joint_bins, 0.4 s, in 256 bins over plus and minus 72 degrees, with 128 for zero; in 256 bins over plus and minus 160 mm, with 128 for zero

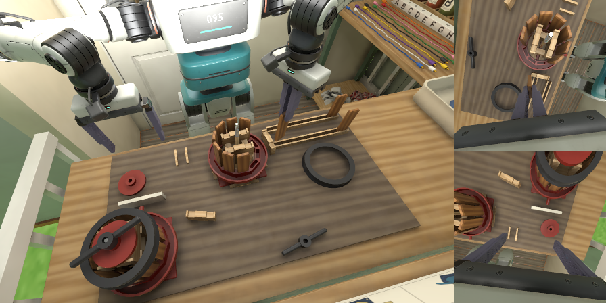R joints 119 63 -103 112 -73 97 -131, 399 -300 220, 0 0 -100, 0 -100 0, 128. L joints 125 29 -112 98 -61 83 -6, 442 123 231, 0 1 -100, -92 -38 0, 10. Torso joints 378. Base. Camera 788 -119 664, -53 10 -84, 26 96 -5

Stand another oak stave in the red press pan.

128 128 128 128 128 128 128 255 120 100 131 97 132 130 142 0 128 128 128 128
